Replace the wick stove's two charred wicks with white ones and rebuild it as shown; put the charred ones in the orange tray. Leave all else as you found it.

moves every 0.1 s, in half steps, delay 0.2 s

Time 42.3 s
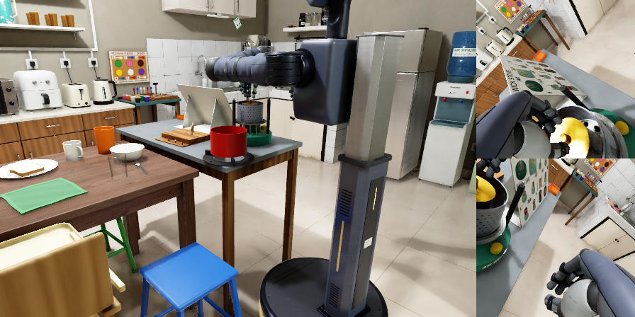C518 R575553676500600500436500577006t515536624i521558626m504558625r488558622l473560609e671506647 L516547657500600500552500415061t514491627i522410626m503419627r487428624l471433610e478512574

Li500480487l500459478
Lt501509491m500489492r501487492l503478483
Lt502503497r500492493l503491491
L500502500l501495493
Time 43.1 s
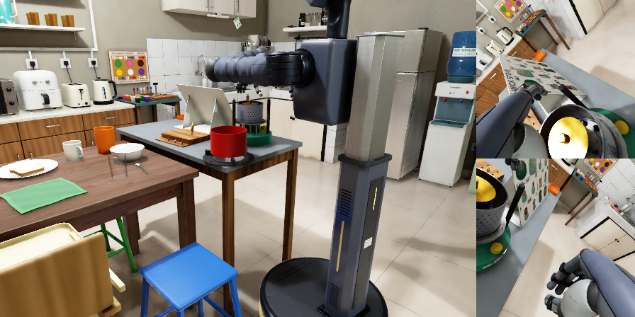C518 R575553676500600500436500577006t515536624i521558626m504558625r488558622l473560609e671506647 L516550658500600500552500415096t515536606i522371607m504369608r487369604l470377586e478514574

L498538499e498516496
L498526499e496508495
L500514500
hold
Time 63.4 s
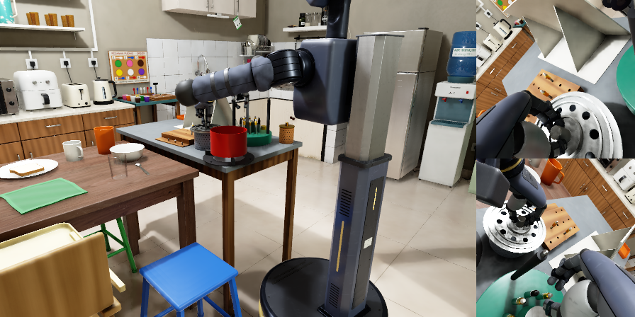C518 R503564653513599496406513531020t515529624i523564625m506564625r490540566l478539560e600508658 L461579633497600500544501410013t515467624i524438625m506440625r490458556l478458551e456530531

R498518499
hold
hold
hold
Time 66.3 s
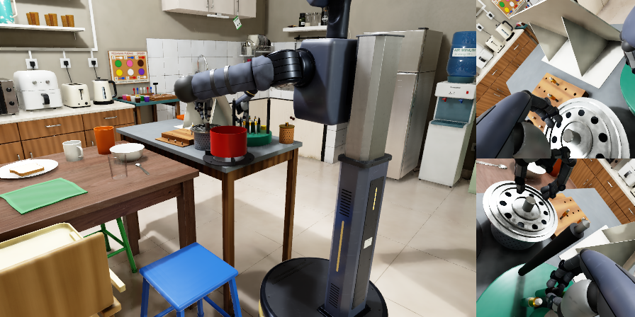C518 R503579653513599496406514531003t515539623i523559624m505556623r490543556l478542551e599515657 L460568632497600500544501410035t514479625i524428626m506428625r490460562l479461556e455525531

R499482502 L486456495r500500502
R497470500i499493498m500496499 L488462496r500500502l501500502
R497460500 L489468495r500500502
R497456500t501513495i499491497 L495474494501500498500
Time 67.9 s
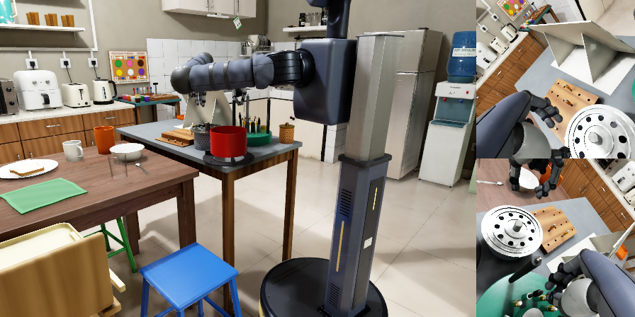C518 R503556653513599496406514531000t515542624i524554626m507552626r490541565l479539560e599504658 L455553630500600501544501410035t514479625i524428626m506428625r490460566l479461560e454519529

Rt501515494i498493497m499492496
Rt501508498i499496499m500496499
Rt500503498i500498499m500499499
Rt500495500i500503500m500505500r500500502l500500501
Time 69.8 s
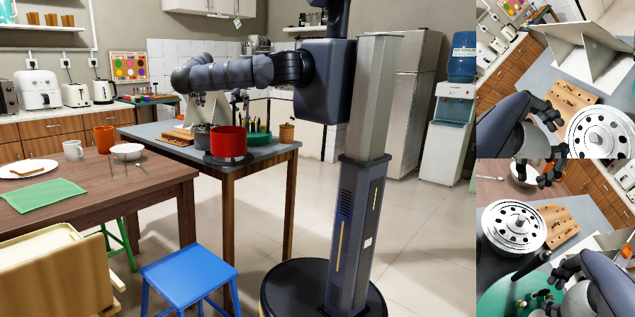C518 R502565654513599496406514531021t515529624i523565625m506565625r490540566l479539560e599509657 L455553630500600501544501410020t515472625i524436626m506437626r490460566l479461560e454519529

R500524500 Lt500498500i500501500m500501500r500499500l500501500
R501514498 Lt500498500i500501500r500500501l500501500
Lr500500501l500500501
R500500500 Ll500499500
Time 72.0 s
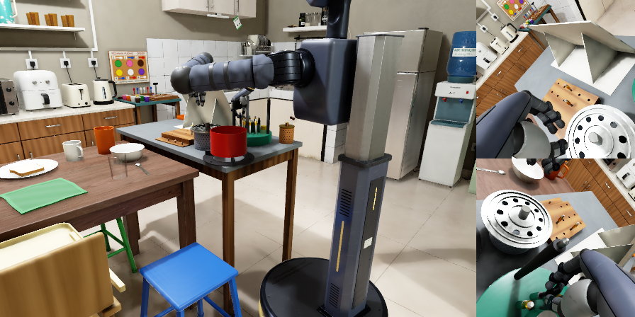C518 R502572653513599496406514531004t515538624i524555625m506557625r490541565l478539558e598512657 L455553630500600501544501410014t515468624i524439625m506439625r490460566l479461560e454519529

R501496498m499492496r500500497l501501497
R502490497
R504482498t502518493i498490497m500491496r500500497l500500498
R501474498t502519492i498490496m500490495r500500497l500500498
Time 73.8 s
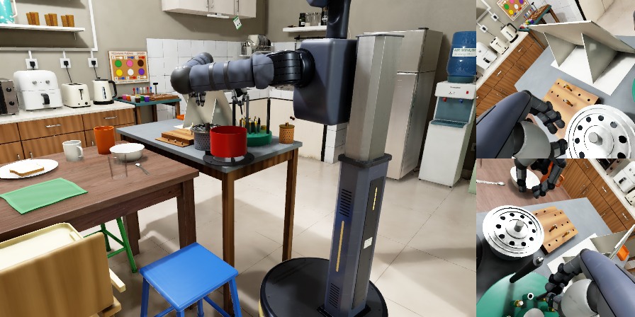C518 R502557653513599496406514530001t515540623i523553625m506558625r490542556l478542551e599505657 L455553630500600501544501410014t515468624i524439625m506439625r490460566l479461560e454519529

R552466521500508500500 L530508547500526500500
R566458528500510500500 L536510556500532500500
R574454532500510500500 L540510557499536502500
R578452532500510500500 L543510553499538502500
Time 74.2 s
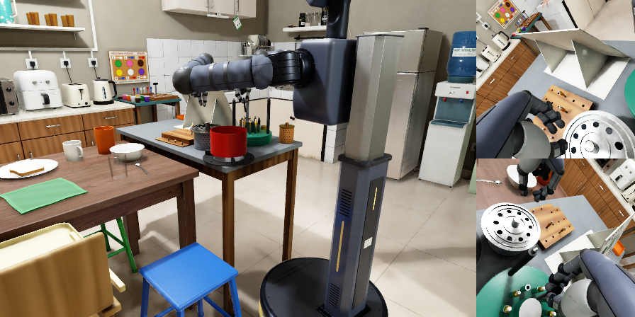C518 R511551657513599496407514535001t515540623i523553625m506558625r490542556l478542551e610501660 L460555638500600501530501405014t515468624i524439625m506439625r490460566l479461560e456520537

R578450532498510499500 L543512549500538500500
R576450531498510499500 L544512545500536500500
R575450533500510500500 L547512541502536501500
R575452533500510500500 L548512535500538500500
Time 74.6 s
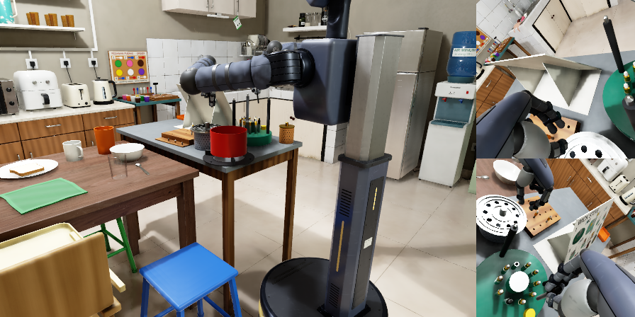C518 R528540664512599494410514542001t515540623i523553625m506558625r490542556l478542551e626498661 L469557649500600500501500400014t515468624i524439625m506439625r490460566l479461560e461522548

R578450532498510499500 L549512531500538500500e523504537
R576452531500508497500 L550512527500536500500e523500537
R570454529501508498500 L552510521500536500500
R564458527500508500500 L554510517500538500500
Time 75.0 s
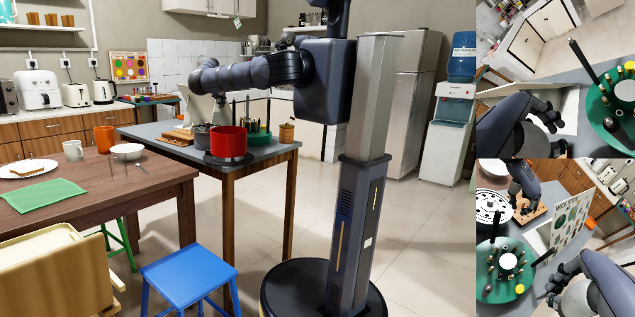C518 R547528672512599493414513549001t515540623i523553625m506558625r490542556l478542551e641495659 L482560658499600500470499405014t515468624i524439625m506439625r490460566l479461560e466523557

R549468521498508499500e537486487 L555512513500538500500
R532478514e524488490 L556512509500536500500
R515490506e510500497 L558512502500536500500
Re503502500 L558512498500538500500
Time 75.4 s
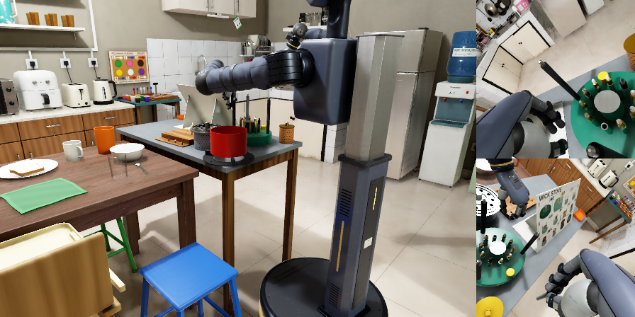C518 R558521676511599492417514554001t515540623i523553625m506558625r490542556l478542551e649493656 L492563661499600500447499415014t515468624i524439625m506439625r490460566l479461560e472525565

L561512495500538500500
L561512490498536499500
L565512483498536499500
L567512480500538500500
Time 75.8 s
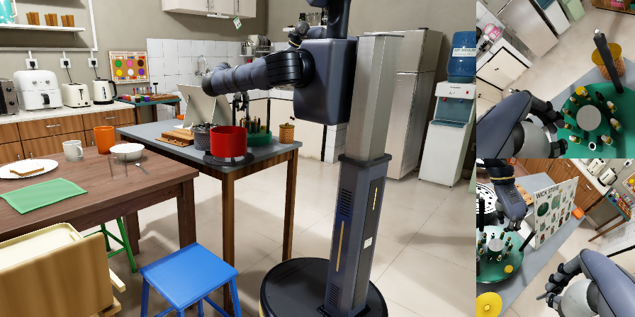C518 R559521677512599492417514554001t515540623i523553625m506558625r490542556l478542551e650493656 L506565660499600500425499434014t515468624i524439625m506439625r490460566l479461560e477527570

L565510478499536502500
L559510476499532502500
L547508480498526499500
L532506484498518499500
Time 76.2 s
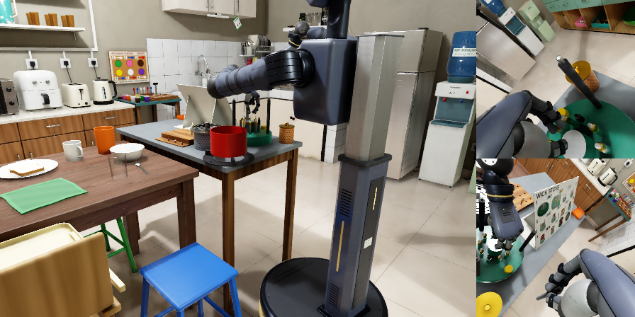C518 R559521677512599492417514554001t515540623i523553625m506558625r490542556l478542551e650493656 L520568656498600500410498457014t515468624i524439625m506439625r490460566l479461560e481529573

L516502492500508500500
hold
hold
L498512499e497500498
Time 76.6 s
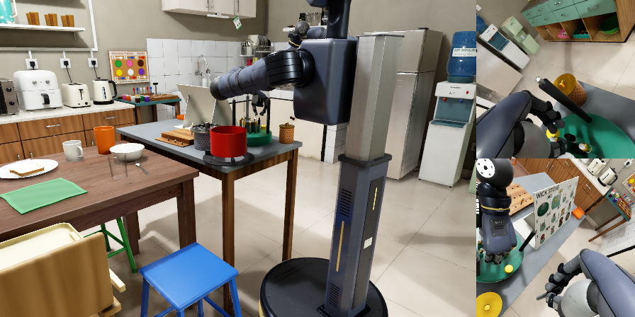C518 R559521677512599492417514554001t515540623i523553625m506558625r490542556l478542551e650493656 L526569653498600499405498468014t515468624i524439625m506439625r490460566l479461560e483530574

L498524499
R500498500i498491496m500487493r499501499 L498532499
L500536500
L500532500
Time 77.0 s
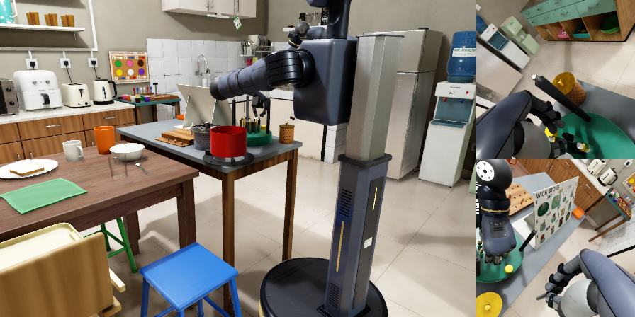C518 R559521677512599492417514554001t515540623i523553625m506558625r490542556l478542551e650493656 L526572653498600499405498468014t515468624i524439625m506439625r490460566l479461560e482532573

L500524500
L500512500
hold
hold
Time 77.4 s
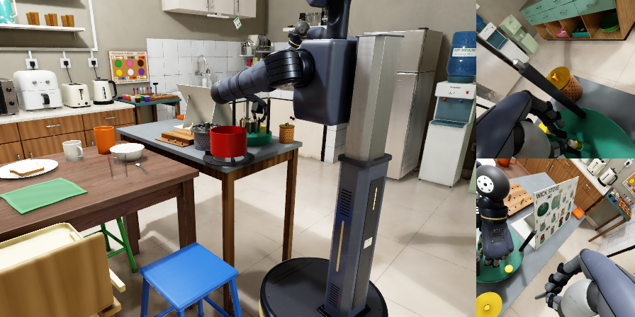C518 R559521677512599492417514554001t515539624i524553625m507558625r490543556l478542551e649493656 L526579653498600499405498468014t515468624i524439625m506439625r490460566l479461560e483535573

Lt500495500i500505500m500505500
hold
Lt500495500i500506500m500506500
Lt500495500i500506500m500501500
Lt500496499i499503499m500503499
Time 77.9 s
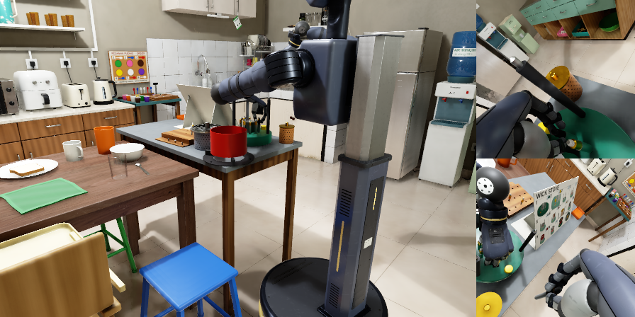C518 R559521677512599492417514554001t515539624i524553625m508558625r490543556l478542551e649493656 L526579653498600499405498468007t515464625i524442626m507443626r490460566l479461560e483535573

Lt501488495i498506497m499506496r500500498l500500498
Lt502481492i497508496m499510495r500500497
Lt502485494i498507497m499508496l501500497
L500496500r500500497
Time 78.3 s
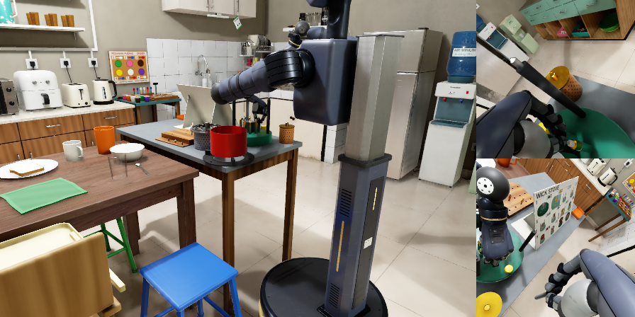C518 R559521677512599492417514554001t515539624i524553625m508558625r490543556l478542551e650493656 L526579653498600499405498468003t515462624i524444625m506444625r490460565l478461559e483535573

Ri498492497m498486492 L500486500i499508497r500500497l501499498
L500474500l501500498
L500464500t501484494i498509497m500509496r500500497l500500498
L501460498t502482493i497510496l500500498
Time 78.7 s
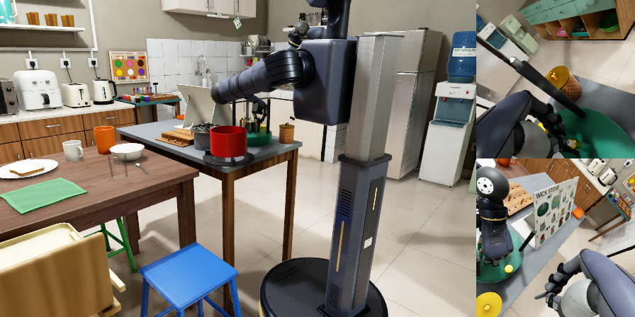C518 R559521677512599492417514554001t515539624i524553625m507558625r490543556l478542551e649493656 L526578653498600499405498468002t515462624i524444625m506444625r490460562l479460556e483534573

L501454498t502480492i497511496m500510495r500500497l500500498
L501456498r500499497l500499498
L501460498l500499498
L501460498
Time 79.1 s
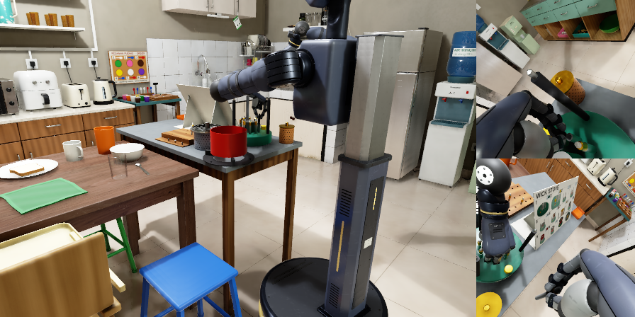C518 R559521677512599492417514554001t515539624i524553625m507558625r490543556l478542551e649493656 L526571653498600499405498468002t516461624i524444626m506445625r490460559l479460553e482531573

L500454497e496474505
L500454497r499499499l500499499e496472505
L500460500e498478503
L500470500e499486502
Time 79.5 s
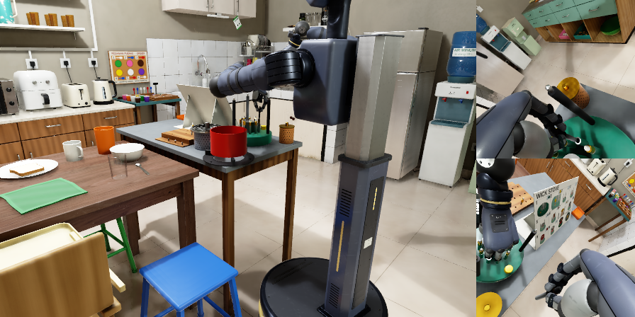C518 R559520677512599492417514554001t515539624i524553625m507558625r490543556l478542551e650493656 L526561653498600500405498468001t516461624i524445626m507445625r490459557l479459552e482525574

L500484500r500498499e500492500
Rt504519493i498493497m498485492 Le502498501
hold
hold
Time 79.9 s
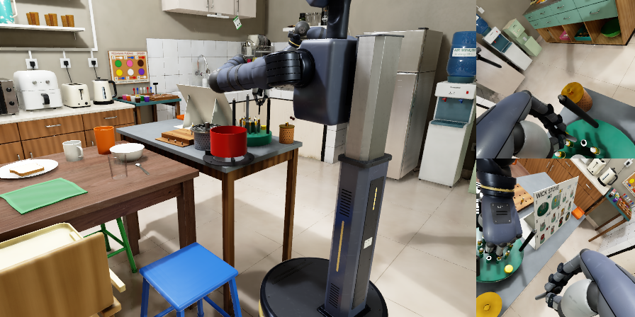C518 R559521677512599492417514554001t515539624i524553625m507558625r490543556l478542551e650493656 L526556653498600500405498468001t516461624i524445626m507445625r490458556l478458551e482523575

L489492495500492500500
L479482487500484500500
L467470481500476500500
L459464475500470500500e456486458
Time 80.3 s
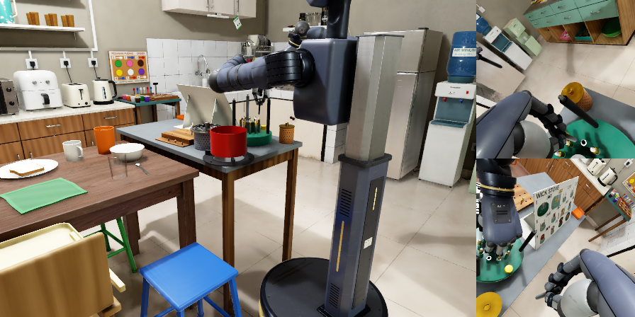C518 R559521677512599492417514554001t516539624i524554625m507557625r490543556l478542551e650493656 L525554652498600499407498464001t516461624i524445626m507445625r490457556l478458551e479523573

Rt501519492m499486492 L454460474500466500500e454482451
L454460474500466500500e460484456
L454458474500466500500e463482456
L454460474498464499500e466482455
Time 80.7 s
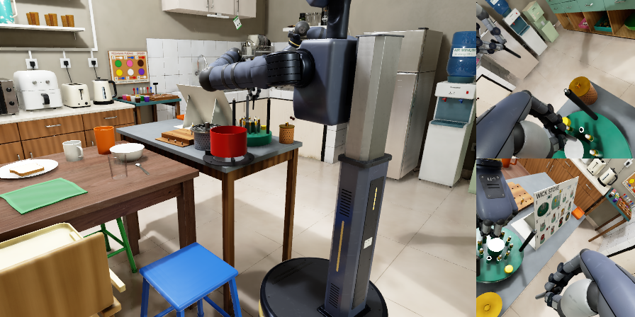C518 R559521677512599492417514554001t517539624i524554625m507557625r490543556l478542551e650493656 L515546647498600499418498443001t516461624i524445626m507445625r490457556l478458551e470520563

L454460474498464499500e469476458
L454458474500466500500e472478457
L456458473500466500500e475478460
L454460474500466500500e478478462
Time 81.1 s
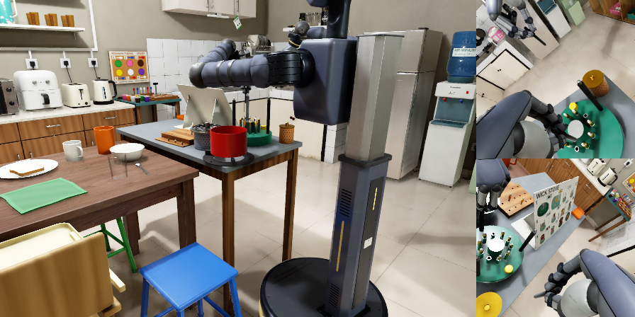C518 R559521677512599492417514554001t517539624i525554625m508557625r490543556l478542551e650493656 L504536641499600499439499421001t516461624i524445626m507445625r490457556l478458551e463515554

L454460474500466500500e480476460
L454460474499466502500e481474461
L456460475499466502500e484476464
L459464478500470500500e488482469
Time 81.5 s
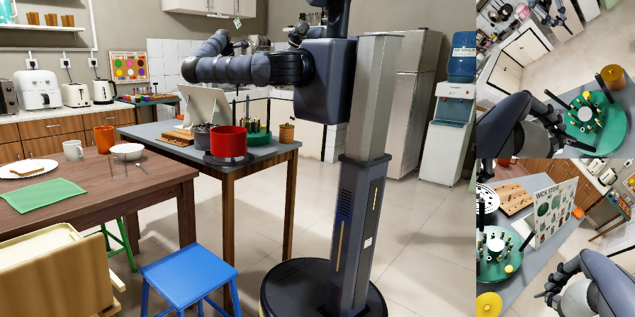C518 R559521677512599492417514554001t517539624i525554625m508557625r490543556l478542551e650493656 L494527635500600499462499408001t516461624i524445626m507445625r490457556l478458551e458509545

L470472483500476500500t500481492i497512495e493486480
L479482487500484500500e495490484
L489490495500492500500e497492490
Lt502480492i497510496
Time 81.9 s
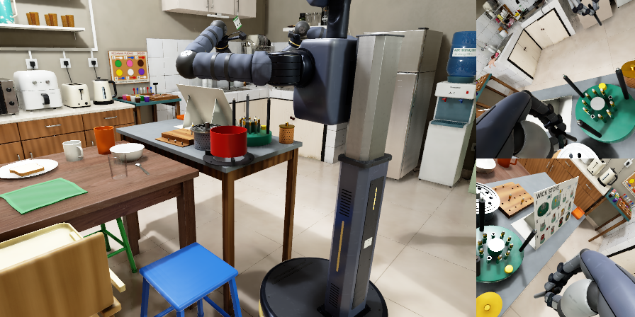C518 R559521677512599492417514554001t517539624i525554625m508557625r490543556l478542551e650493656 L487521631500600499480499402001t515461624i524445625m507445625r490457556l478458551e456506540

hold
hold
B500500499
B497500493
